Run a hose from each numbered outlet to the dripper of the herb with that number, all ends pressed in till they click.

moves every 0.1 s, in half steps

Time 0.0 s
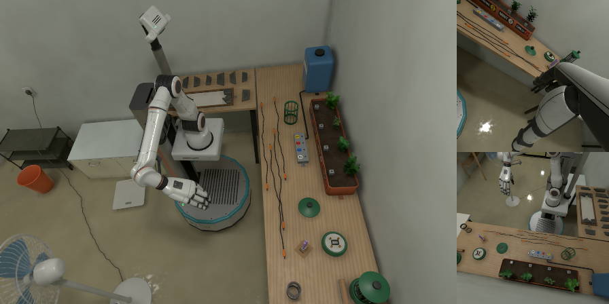C554 R406789391500600500599500489136t521485675i530648677m506649678r482650673l460647646e396695486

R502498502
Ri499500500m500498500
Ri497500500m500473498r500485502l500497502
Ri494500500m501437479r501441491l502469509
Ri493500499m502424446r502417458l509424494
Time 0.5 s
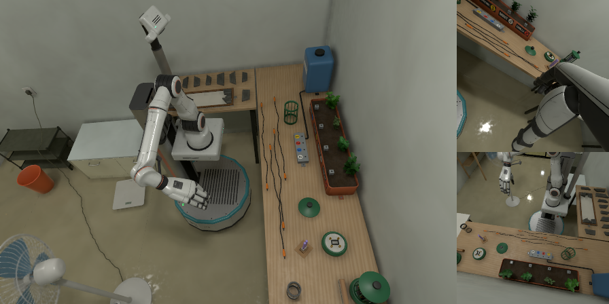C554 R406789392500600501599500489126t521485675i527648677m506615673r482625674l461637651e396695486

Rm503446440r503431425l510415454
Rm502478458r502470436l506447436
Rm501495484r501495467l501487453
Rm500499491r501500492l500501479
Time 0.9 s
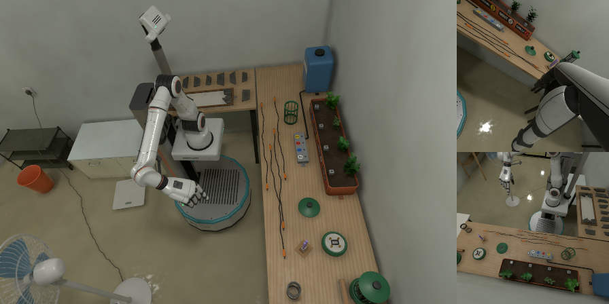C554 R406788391500600500599500489097t521484675i522643678m509562612r485557597l469554593e396695486

Rm500500493r501500497
Rm500500495l501501496 B500497500
Rl501501498 B501489500
B502478500
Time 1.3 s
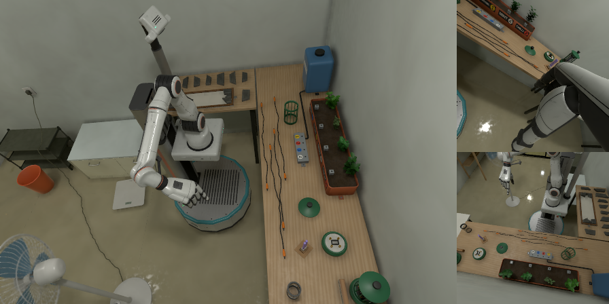C554 R406788391500600500599500489097t521484675i522643678m509562605r486557594l470555586e396695484

R501502496 B503468500
Rl500500499 B504458500
B504450500
B505443500
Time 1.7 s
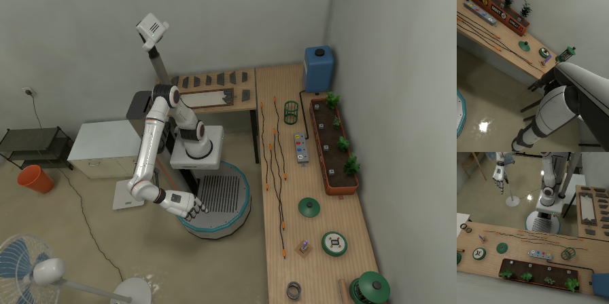C554 R406789372500600500599500489097t521484675i522643678m509562605r486557594l470556585e396695467

B505439501
B506437501
B506433500
B506434500
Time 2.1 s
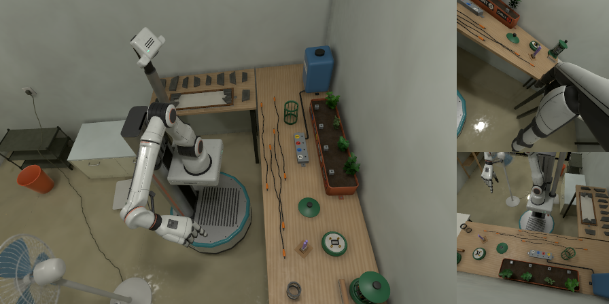C554 R405789344500600500599500489097t521484675i522643678m509562605r486557594l470556585e395695439

B505435500
B505439500
B505445500
B504452501
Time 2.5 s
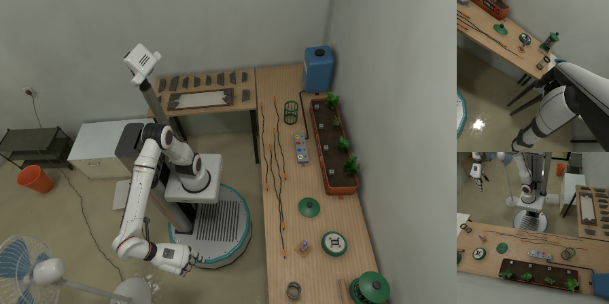C554 R405789320500600501599500490097t521484675i522643678m509562605r486557594l470556585e395695412

B503461501
B502471500
B502481500
B501491500
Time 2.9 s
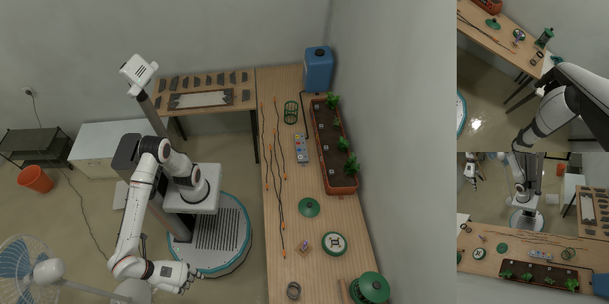C554 R405789304500600501599500490097t521484675i522643678m509562605r486557594l470556585e394695398

hold
hold
hold
hold
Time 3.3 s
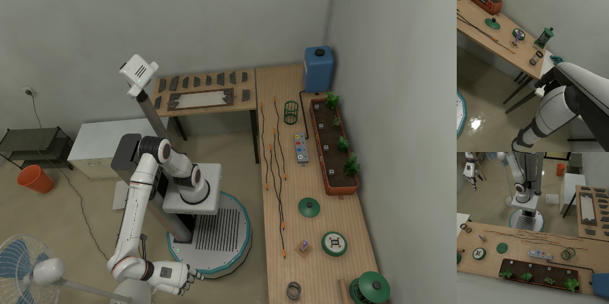C554 R405789304500600501599500490097t521484675i522643678m509562605r486557594l470556585e394695398

hold
hold
R513502520504500501500t500501500i499500500
R527504543508500503500t500507501i500495500
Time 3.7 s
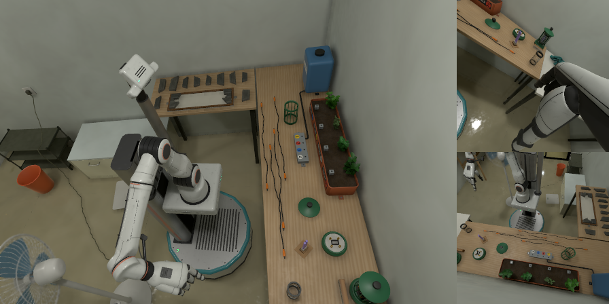C554 R405789304500600501599500490097t521484675i522643678m509562605r486557594l470556585e395695398

R540506564511502506500t500512501i500490500
R547508579513502508500t500515501i500489500
R557510591515500509500t500513500i500490499
R564510600516498511500t500513500i500489500
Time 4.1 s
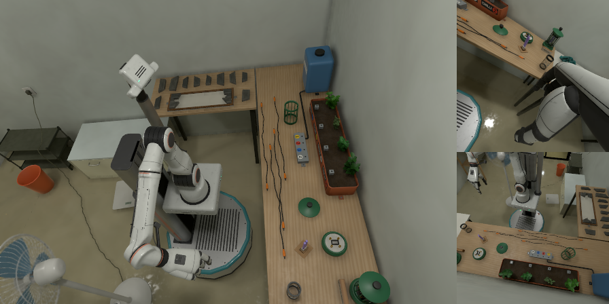C554 R415791321494599511599507489073t522501677i521630678m509562605r486557594l470556585e398693410

R566512603516498513500t500513500i500489500
R565512605516496515500t500513500i500487500
R564510602514494515500t500511500i500488495
R565512605509490516500t500509496i500488488
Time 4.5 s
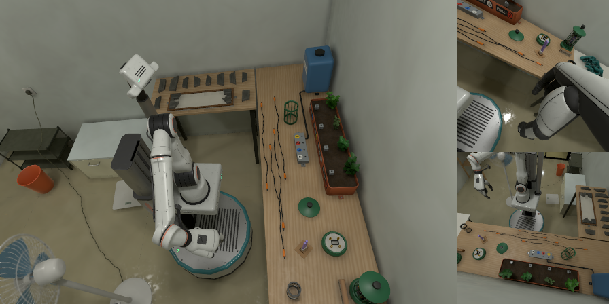C554 R429794345481596521598520494049t522517677i522613677m509562605r486557594l470556585e399692426

R565512605507488515500t500509490i502488480
R567512607506486515500t501510482i502490484
R564510602504482515500t501506487i502490492
R559510595502480514500t500503491i501490498
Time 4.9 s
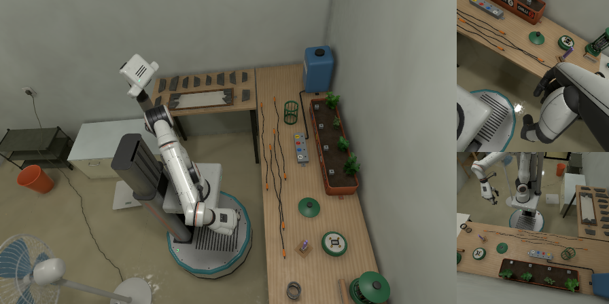C554 R442796367466592520594534505029t523530660i524598657m509562605r486557594l470556585e392694436

R557510593500478512500t501507494i501494499
R555508591496478510500t502511496i501495500
R550506590496478510500i500496500
R546504587495478507500t501507499
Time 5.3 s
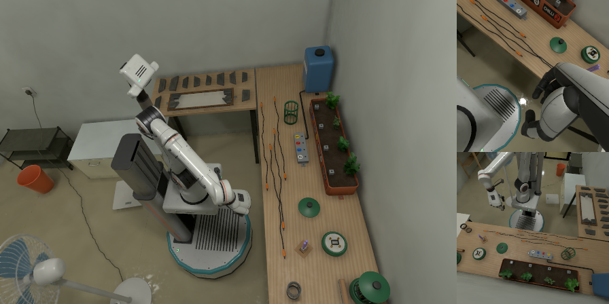C554 R453798386453588510587545520015t524539655i525590657m509562605r486557594l470556585e383695435

R545504591493478505500t500502500
R539502590493478503500t500501500i500499500
R537500594491478503500t500502500
R535498591492480501500t500502499i501496499r500500499
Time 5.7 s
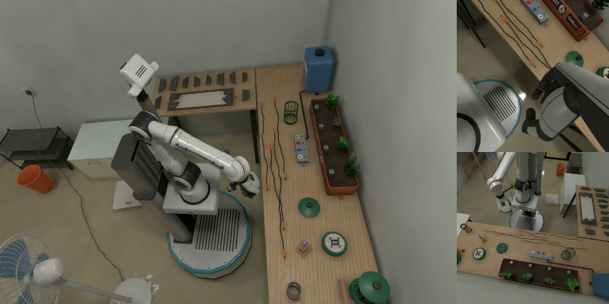C554 R461799403448585496581551530012t524542655i525589657m509561605r486557594l470556585e378695428

R538498596492482499500t500502500i500499500
R538498598492482499500t500504498i500495498m500500499l501500499
R539500602490484496500t500501500i500501500m500500501l501500500
R541500606491488494500i500501500r500500501
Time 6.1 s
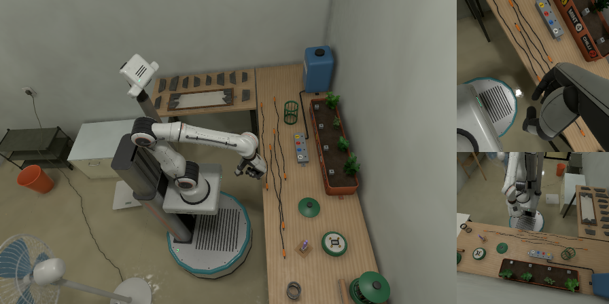C554 R470799426449584479575555537006t525546654i525586656m509561604r486557593l470556584e382694419

R540498610493490493500
R541498615494494489500
R533498591498496489500
R517498545
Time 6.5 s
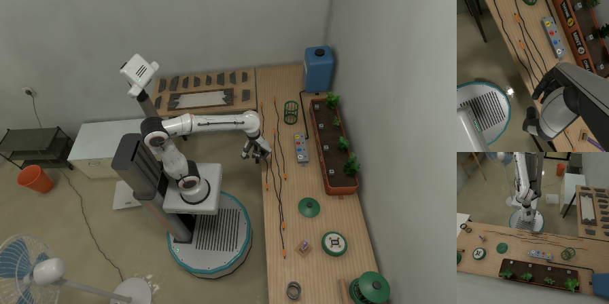C554 R479799448456584469575554538008t524545654i525588656m509561606r486557594l470555585e393692417

hold
hold
hold
hold
